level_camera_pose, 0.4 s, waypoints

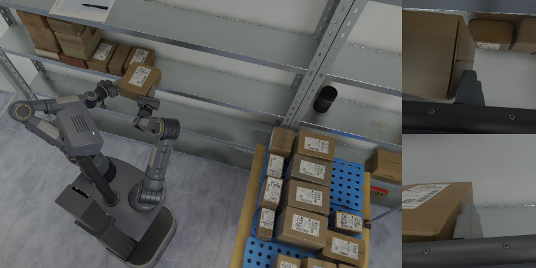R -226 1409 1062, 21 -4 98, 98 -1 -21, 0. L -412 1404 1103, 50 34 80, -86 6 51, 0. Base. Camera 2583, 2 87 49, 100 -2 0
R444852515521496598598499479000 L397851526550534580414506551000 B500500500

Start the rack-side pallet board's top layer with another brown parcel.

R439851515518495598598499482000 L400850524554533577417507555000 B503497494
